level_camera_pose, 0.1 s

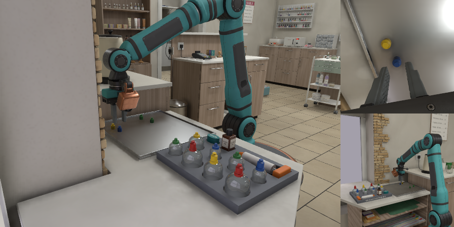R -189 320 935, 0 100 0, 81 0 59, 28. Camera 1096, 1 30 95, 100 -2 0
R453580484500600500581500559028

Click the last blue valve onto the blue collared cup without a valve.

R453581484500600500581500559028
